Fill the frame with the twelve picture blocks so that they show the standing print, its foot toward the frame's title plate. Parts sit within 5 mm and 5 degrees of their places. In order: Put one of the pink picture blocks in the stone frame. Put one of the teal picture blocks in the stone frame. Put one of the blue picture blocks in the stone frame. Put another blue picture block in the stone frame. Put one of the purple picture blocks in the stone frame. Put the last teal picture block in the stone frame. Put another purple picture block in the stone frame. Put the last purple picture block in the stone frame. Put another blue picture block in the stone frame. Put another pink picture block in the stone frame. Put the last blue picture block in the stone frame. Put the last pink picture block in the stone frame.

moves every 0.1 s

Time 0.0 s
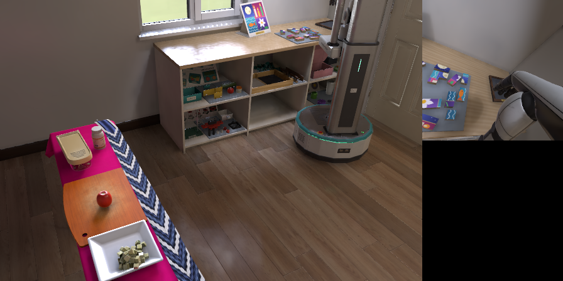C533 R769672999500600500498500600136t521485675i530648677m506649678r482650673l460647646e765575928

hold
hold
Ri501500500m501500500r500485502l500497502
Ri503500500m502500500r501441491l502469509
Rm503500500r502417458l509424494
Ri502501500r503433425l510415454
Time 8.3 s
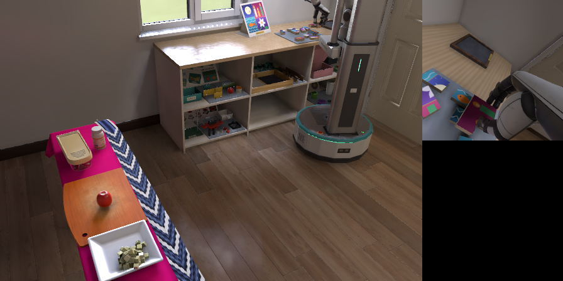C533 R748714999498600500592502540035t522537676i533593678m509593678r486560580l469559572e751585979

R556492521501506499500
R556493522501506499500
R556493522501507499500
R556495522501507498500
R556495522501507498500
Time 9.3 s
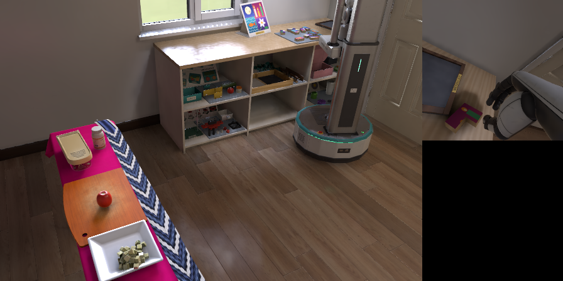C533 R807710999498600499598502518023t523545675i533590677m509589676r486560580l469559572e771595995

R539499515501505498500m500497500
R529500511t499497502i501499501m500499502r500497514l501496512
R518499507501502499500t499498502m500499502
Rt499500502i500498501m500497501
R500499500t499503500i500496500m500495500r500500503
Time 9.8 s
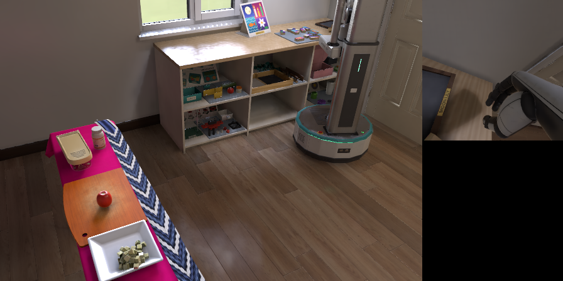C533 R824709999498600499599502511020t522545677i534588678m509585678r486557593l470555584e777600999

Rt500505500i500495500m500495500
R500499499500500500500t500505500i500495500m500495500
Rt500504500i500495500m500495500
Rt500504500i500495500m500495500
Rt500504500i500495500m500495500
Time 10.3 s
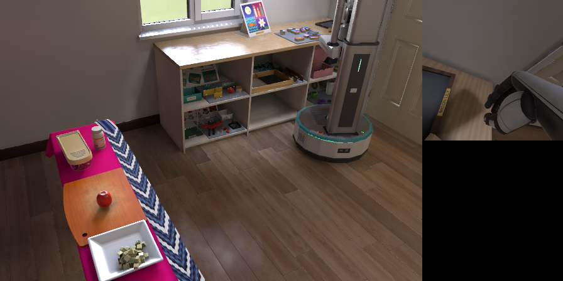C533 R824709999499600499599502511007t522551677i534580678m509578678r486557594l470555584e777600999

Rt500504500i500495500
Rt500503500m500498500
Rt499493502i501510503m499495495
Rt499471504i500534505m498484476
Rt500447502i494554502m499482449
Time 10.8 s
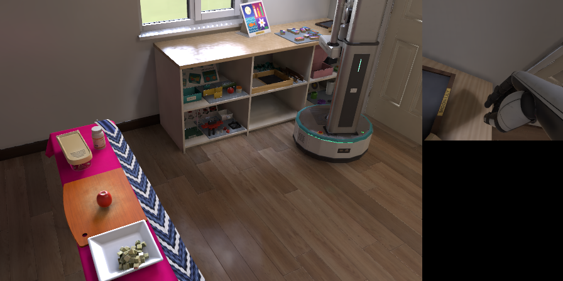C533 R824709999499600499599501511012t521544679i535590682m508565668r486557594l470555584e777600999

Rt501445497i491550497m501495441
Rt501461495i493533495m502503462
Ri492519495
Rt500492498m500502495
Ri497504498m500503495
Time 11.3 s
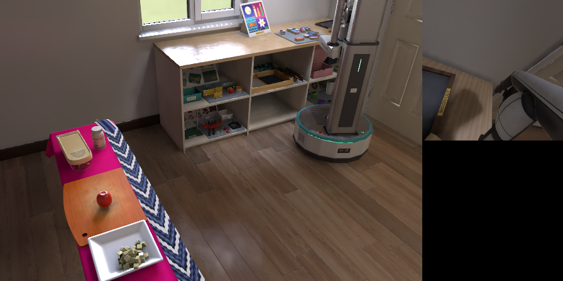C533 R824709999499600499599501511095t522486676i522645677m509560609r486557594l470555584e777600999

hold
Rt500499500i500503499m500501499
hold
Rt500504501i499500500
R496498496498501500500t500510502i500493501
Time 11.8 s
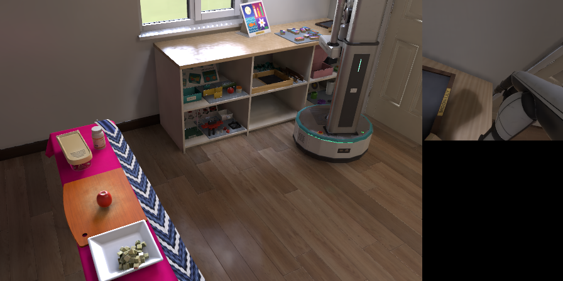C533 R824709999499600499599501511098t522485675i521646677m509562606r486557594l470555584e777600999

R491496491495503499500t500515501i500488501
R484493486492505499500i500488500
R478491481489507499500i500490500
R474491477486508499500i500489500
R472492474483510500500t499502498i500489500
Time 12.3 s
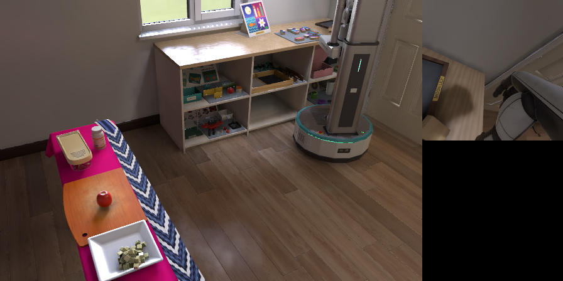C533 R815706999499599483600501500072t522501677i521627678m509562606r486557594l470555584e773601999

R471494474482510500500t500508500i500489500
R471496473482510501500t500512500i500489500
R471499473483510502500t500512500i500489500
R471501472483510503500t500511500i500489500
R471504472482510504500t500511500i500495500
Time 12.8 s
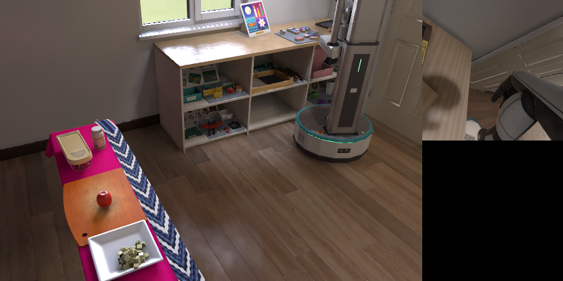C533 R798704999491589456598500481048t521516677i521608678m509562606r486557594l470555584e768609999

R472506472482510504500t500510500i500496500
R474507473483509504500t500503500i500499500
R477507476486508504500t500501500i500494499m500500499r500500499l500500499
R482507480488507504500t500502500i500499500m500500499r500500501l501500500
R487505485491505504500t500505500m500500501r500500501
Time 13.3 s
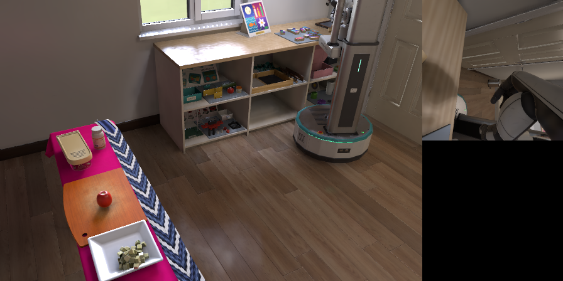C533 R784706999477574437594500466037t522524677i522603678m509562605r486557593l470555584e766617999

R492504490494503503500i500497500m500501500r500500499
Ri499500500m500500501r500500499
hold
Rt500501500i500502500r500500501
hold
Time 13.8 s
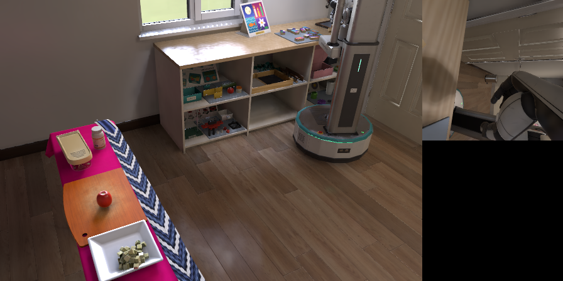C533 R781707999474570434593500463033t521528677i522604678m509562606r486557594l470555584e766619999

hold
B500499501
B503495504
B507487509
B512478515
B516470521
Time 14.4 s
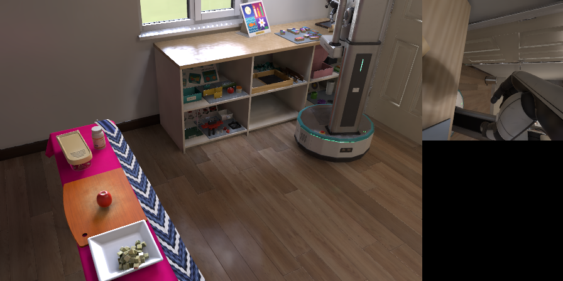C533 R783707999476570433594500466033t521529677i522604678m509562606r486557594l470555584e769619999

B521463528
B525457532
B528452536
B531447540
B533443542
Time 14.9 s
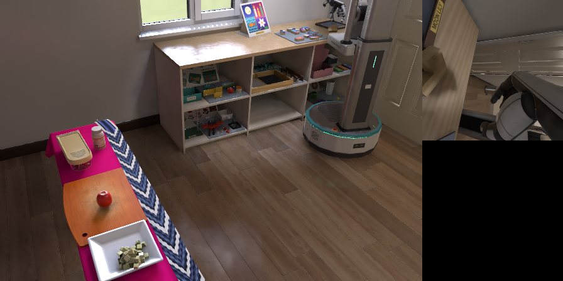C533 R788707999484570430598500478033t521529677i522604678m509562606r486557594l470555584e780619999

B533442543
B533442543
B533443542
B533444542
B530448539
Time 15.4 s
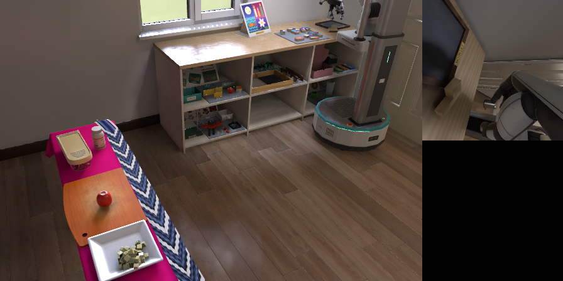C533 R794707999496570429600500494033t521529677i522604678m509562606r486557594l470555584e793619999

B527453535
B524458531
B520464527
B516471522
B511479515
